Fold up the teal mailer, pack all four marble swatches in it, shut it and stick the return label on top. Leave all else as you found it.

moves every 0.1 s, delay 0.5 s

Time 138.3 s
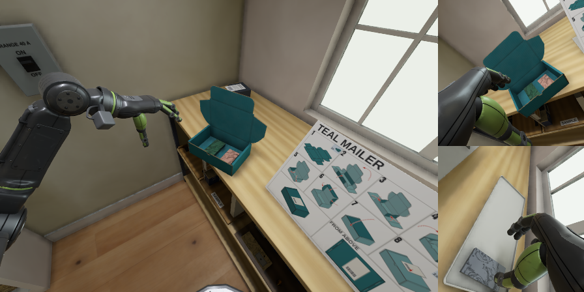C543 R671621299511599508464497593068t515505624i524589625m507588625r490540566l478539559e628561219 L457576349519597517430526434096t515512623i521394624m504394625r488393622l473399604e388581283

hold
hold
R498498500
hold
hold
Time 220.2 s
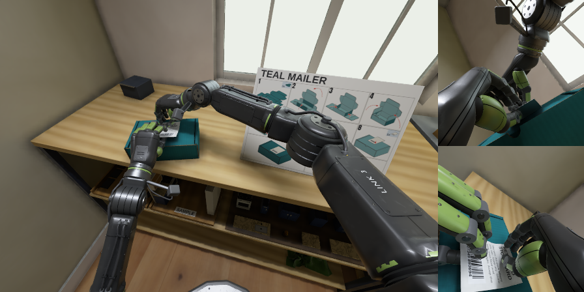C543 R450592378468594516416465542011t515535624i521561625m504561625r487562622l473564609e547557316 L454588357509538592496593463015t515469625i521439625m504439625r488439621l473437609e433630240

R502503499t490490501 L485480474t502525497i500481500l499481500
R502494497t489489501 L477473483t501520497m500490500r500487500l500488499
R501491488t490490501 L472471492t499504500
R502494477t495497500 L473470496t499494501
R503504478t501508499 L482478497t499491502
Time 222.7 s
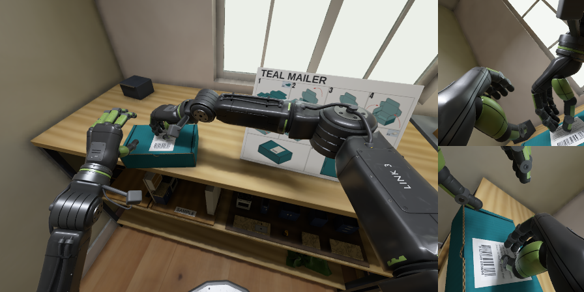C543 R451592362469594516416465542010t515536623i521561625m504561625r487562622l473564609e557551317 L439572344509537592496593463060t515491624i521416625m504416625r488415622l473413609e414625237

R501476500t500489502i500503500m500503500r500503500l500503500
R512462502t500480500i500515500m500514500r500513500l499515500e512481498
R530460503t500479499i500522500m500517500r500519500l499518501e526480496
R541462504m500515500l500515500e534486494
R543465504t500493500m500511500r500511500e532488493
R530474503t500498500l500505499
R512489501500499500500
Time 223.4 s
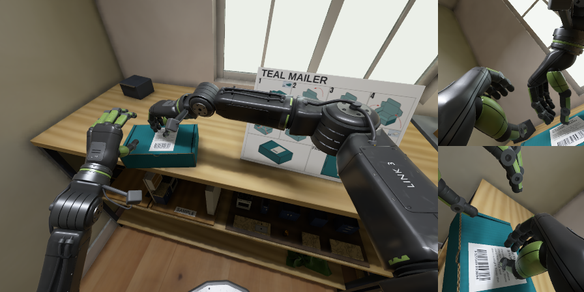C543 R452586361469594515416466542021t515527625i521563625m504563625r487564622l473566609e558549316 L439572344509537592497593463060t515491624i521416625m504416625r488415622l473413609e415625236

Rl500502500
R499500499500500500500
hold
hold
hold
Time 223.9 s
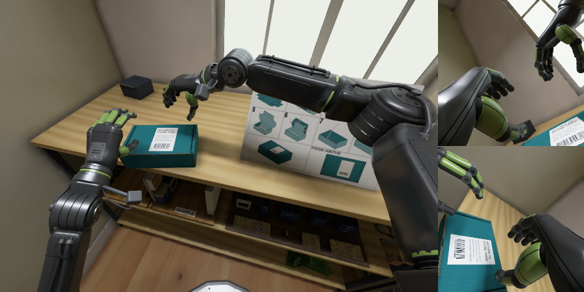C543 R469569364469594516416465542059t515509624i521584625m504584625r487585622l472586609e572541314 L439572344509537592496593463060t515491624i521416625m504416625r488415622l473413609e414625236

hold
L502499499
hold
hold
R484509493501501502500 L495502496497502501500
R468519486502502504500 L489505493495503501500
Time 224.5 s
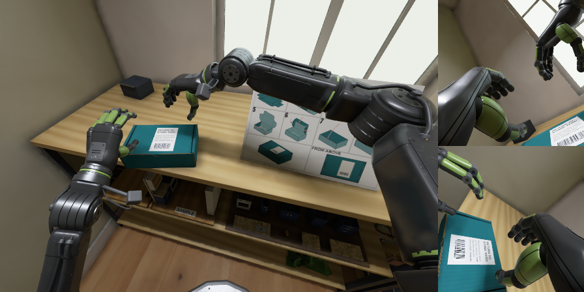C543 R469570364469594515416465542060t515509624i521584625m504584625r487585622l472587609e572541314 L439572344509537592497593463060t515491624i521416625m504416625r488415622l473413609e414625236

R460523482502502504500 L486506492494504501500
R462522483502502504500 L487506492494504501500
R468527485502502504500 L490508493493504502500
R476531489502502504500 L492510495493504502500
R487527494 L495512498494504501500
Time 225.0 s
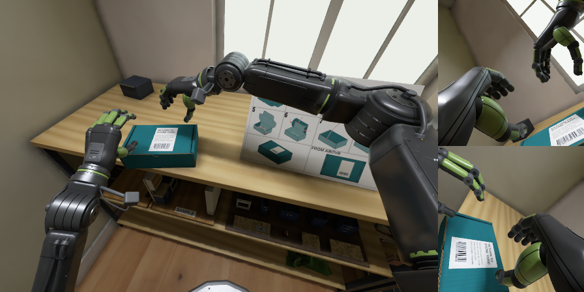C543 R464573362467593516417463542060t515509624i521584625m504584625r487585622l472587609e570542314 L438573343510540591495592460060t515491624i521416625m504416625r488415622l473413609e412624235

R496521498 L497514499494504501500
R501511499 L499515500494504502500
L500517502494504502500
Rt501495501 L500518503493504501500
Rt501493501 L500518504493504501500
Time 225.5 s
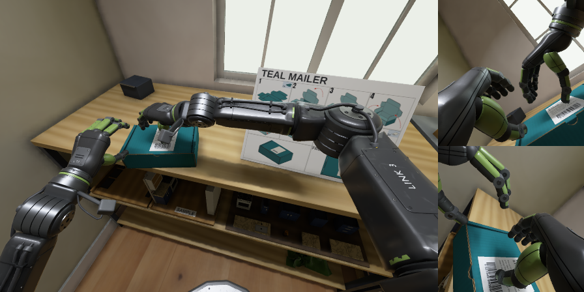C543 R447587355462590521421456544060t515509624i521584625m504584625r487585622l472587609e560551316 L432579340516551584489586450060t515491624i521416625m504416625r488415622l473413609e396615229

Rt501492501 L501516507495503501500
R501505501t501491501e500500500 L502513511497502501500
R501489501t502491501 L502508514
R503470502t502485500i500505500m500505500r500504500l500504499 L502502516
R516460504t501480498i500517500m500517500r500516500l500511496 L503499515
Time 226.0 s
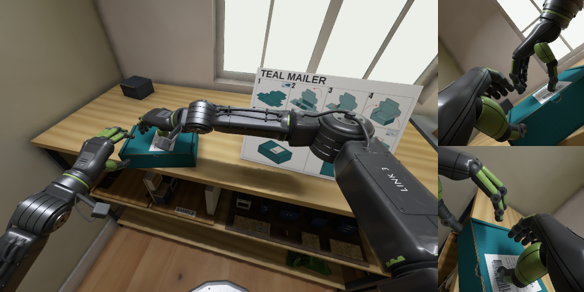C543 R446590355462590521422456544055t514514624i521584625m504584625r487585622l472587609e558554317 L431589341521562576483578440060t515491624i521416625m504416625r488415622l473413609e386606228

R530462506t500482498i500518500m500521500r500520500l500514494 L503498514
R536466507t499489498l500511495 L503498515
R535468508i500506498r500507499 L502497512t500505500i500493500m500493500r500493500l500497499
R534468508i500503499 L496491495t500519499i500482500m500481500r500481500l500488496
R531470507 L491482477t501524497m500480500r500483500l500486495
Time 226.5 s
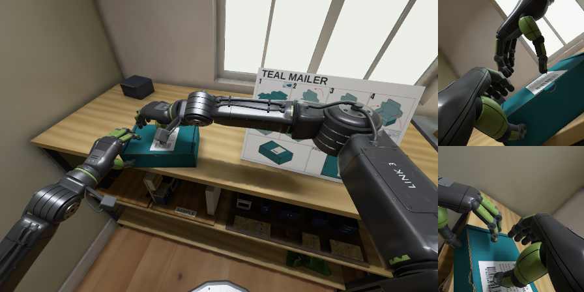C543 R447582356462590521421456544070t516502625i521587626m504587625r487588622l472589609e559549316 L432594347522564573481577439061t515492624i521416625m504416625r488415622l473413609e386606232

R520481502 L489471477t501515497m500486500l500489495
R508492499e504495498 L488463487t500504499i500495499r500494500l499493496
L486459495t500498501r500496500
L486458497l499496498
L487458497
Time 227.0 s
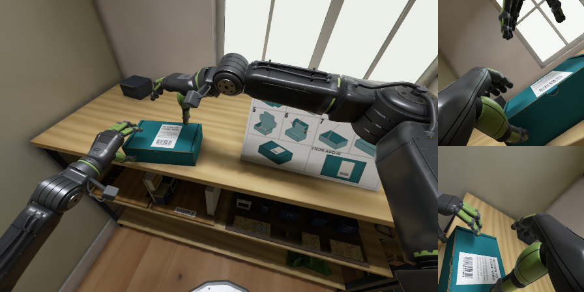C543 R465565360461590521422456544096t515488623i521605624m504606625r487606622l472602603e572540313 L431591350522564573481577439087t515505625i521402626m504403626r487402622l472405607e385605237

L489461496
L493475496
L498491498
hold
hold
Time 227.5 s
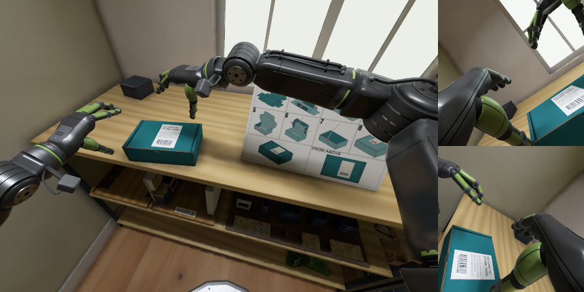C543 R468562361462590521422456544096t515488623i521606624m504606625r487606622l472602603e576537312 L423569345522564573481577439096t515512623i521396625m504394626r487393622l472396603e372587235

hold
hold
hold
hold
hold
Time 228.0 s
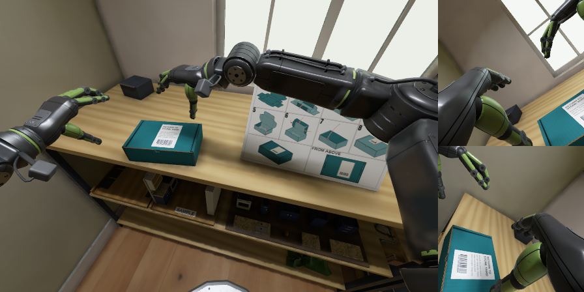C543 R468562361462590521422456544096t515488623i521606624m504606625r487606622l472602603e576537312 L421564344522564573481577439096t515512623i521396625m504394626r487393622l472395602e370582235

hold
hold
R501499499
hold
hold
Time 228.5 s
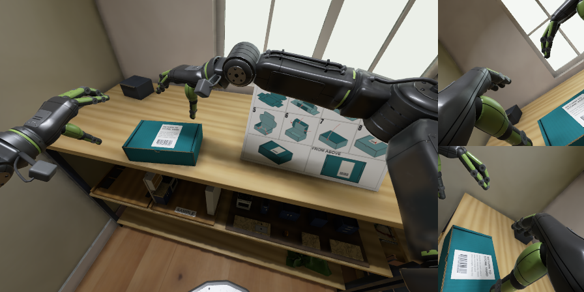C543 R468562361462590521422456544096t515488623i521606624m504606625r487606622l472602603e576537312 L421564344522564573481577439096t515512623i521396625m504394626r487393622l472395602e370582235

hold
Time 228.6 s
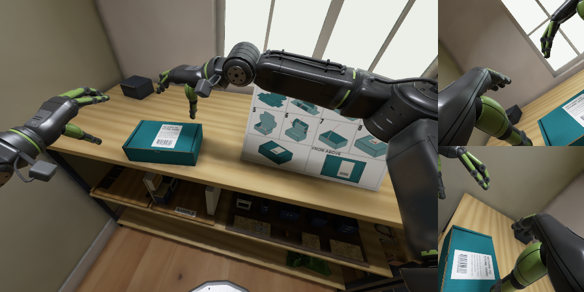C543 R468562361462590521422456544096t515488623i521606624m504606625r487606622l472602603e576537312 L421564344522564573481577439096t515512623i521396625m504394626r487393622l472395602e370582235

hold
hold
hold
hold
hold
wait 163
done
